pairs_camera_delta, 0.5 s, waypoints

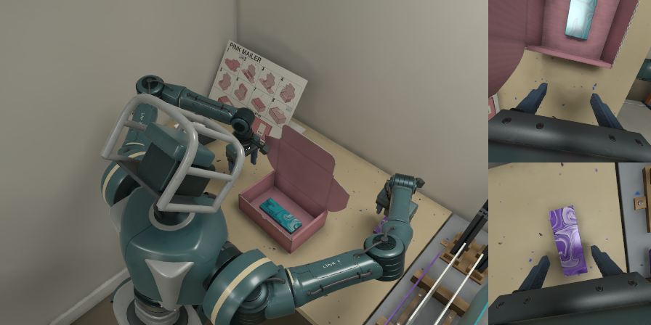R 478 179 1276, 17 55 82, 73 49 -48, 79. L -3 16 1349, 0 69 72, -75 48 -46, 82. Base. Camera 1089, 1 -70 -71

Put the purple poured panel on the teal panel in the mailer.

R: position x=+0 y=+19 z=+19 grip=-3 | L: position x=-106 y=-46 z=+54 rotation rx=-0.1 ry=+0.1 rz=+0.9 | base forward=+0 left=+0 turn_left=+0.0
